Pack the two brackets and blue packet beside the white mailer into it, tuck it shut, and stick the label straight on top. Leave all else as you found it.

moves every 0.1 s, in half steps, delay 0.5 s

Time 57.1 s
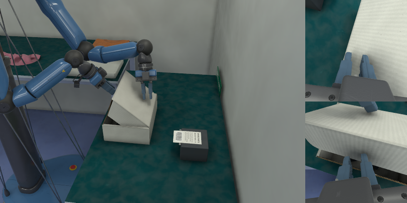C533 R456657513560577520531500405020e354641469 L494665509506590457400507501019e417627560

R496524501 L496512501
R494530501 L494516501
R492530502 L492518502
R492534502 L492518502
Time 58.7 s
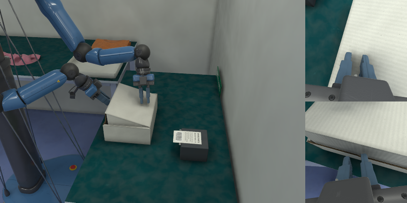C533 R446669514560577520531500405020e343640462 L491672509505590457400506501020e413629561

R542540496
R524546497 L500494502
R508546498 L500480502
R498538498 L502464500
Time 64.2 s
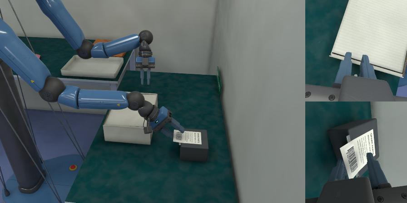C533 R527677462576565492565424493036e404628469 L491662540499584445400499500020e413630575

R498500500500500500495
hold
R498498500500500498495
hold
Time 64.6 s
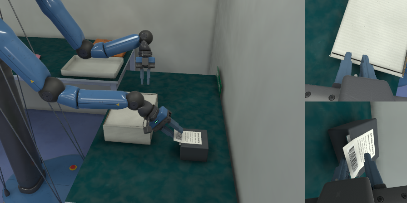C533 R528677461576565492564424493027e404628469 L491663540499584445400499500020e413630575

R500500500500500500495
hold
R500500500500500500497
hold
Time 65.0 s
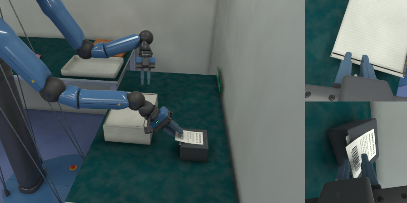C533 R528677462576565491564424492017e404628469 L491663540499584445400499500020e413630575

R500500500500500500497
hold
hold
hold
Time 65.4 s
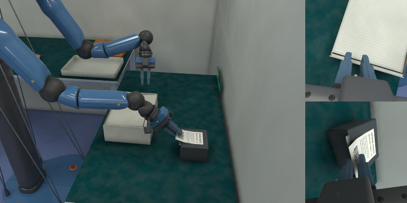C533 R528677462576564491564423492007e404628469 L491663540499584445400499500020e413630575

hold
hold
hold
hold
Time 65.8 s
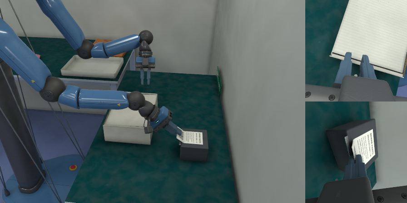C533 R528677462576564491563423492001e404628469 L491663540499584445400499500020e413630575

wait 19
R500492500
R506474499
R514452497
R522442496
R516440499
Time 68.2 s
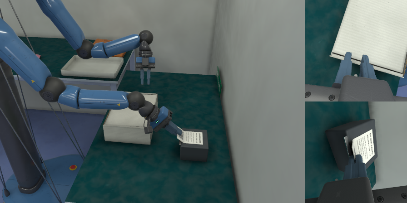C533 R528677462577564491563423492001e404628469 L491663540499584445400499500020e413630575

R504438501
R483444516500502500500
R456460544500504500500
R436472566500506500500
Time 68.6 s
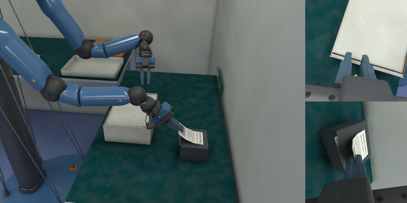C533 R531668461576564491564423492000e407626468 L491663540499584445400499500020e413630575

R425478574500506500500
R419482576500506500500
R415486576
R413490575500502500500
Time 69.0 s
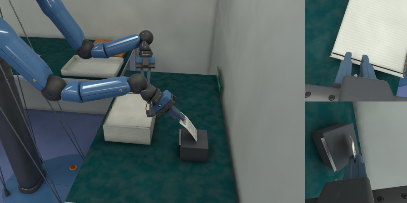C533 R527657465576564490564424491000e403628470 L491663540499584445400499500020e413630575

R413494573
R411496573
R410498571
R410502569500496500500
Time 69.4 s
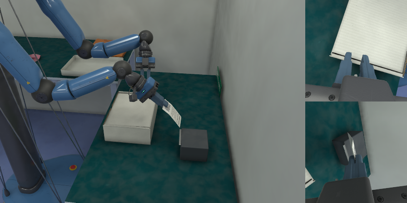C533 R510652482575564487564424489000e389635476 L491663541499584445400499500020e413630575

R408510568500492500500
R426512550500492500500
R466506521
hold
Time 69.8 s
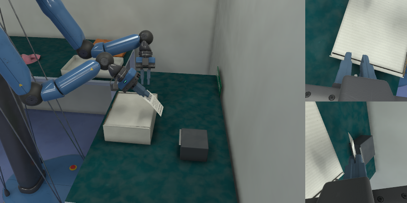C533 R490651498575564487563423489000e376639478 L491663540499584445400499500020e413630575

hold
hold
hold
R496520503 L497502476
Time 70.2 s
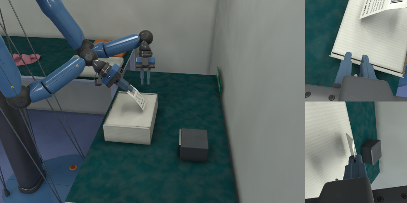C533 R475652508576564490563423491000e366641476 L491662540499584445400499500020e413630575

R495538503500498502500 L494506452
R488538500 L493510444
R482534500500500500500 L493510444500500498500
R480534502 L495510444
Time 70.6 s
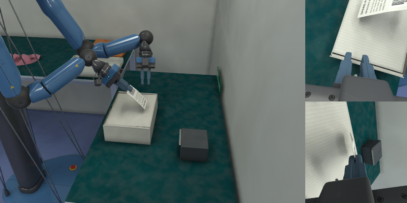C533 R476653508576564490564423491000e366641476 L491663540499584445400499500020e413630575

R484534503 L493512446
R484536503 L494514448
R484536503 L494518450
R486538501 L494518448
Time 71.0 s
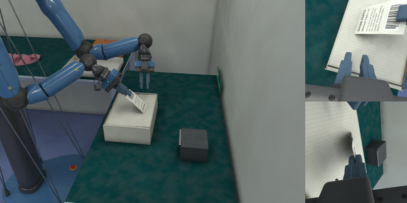C533 R473661509575565491564424492000e362641474 L490665529500584445400500500020e412631571

R488536500 L494518450
R492520500 L496524470
R496504501 L498530492
L498526500
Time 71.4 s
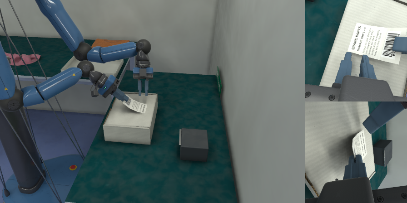C533 R470669510576565490564424492000e359641472 L488668517500584445400500500020e411631567

L498516502
L500512502
hold
hold
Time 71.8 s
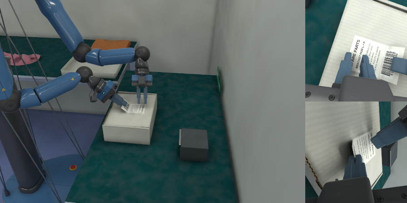C533 R468673510576565491564424492000e357641471 L488674510500584445400500500020e411631565

hold
R498502500500500500512
hold
hold
